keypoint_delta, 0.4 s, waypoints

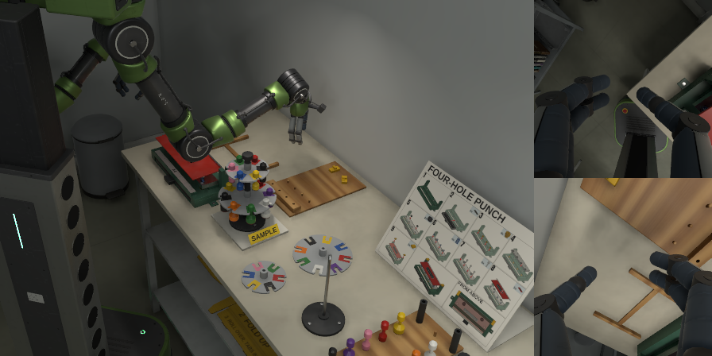R 133 1093 1769, 6 99 8, -32 10 -94, 60, tips 0 -39 145, 12 38 146, -12 38 146. L -431 1038 1912, -15 95 29, 92 24 -31, 30, tips 0 24 145, 12 -23 147, -12 -23 147. Base. Camera 2038, 1 58 81, 100 -2 0

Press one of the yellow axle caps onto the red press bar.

R606563495502513450450490491t500500500i500500500 L613484454529496506554486554t500499500i500500500m500500500 B500500500
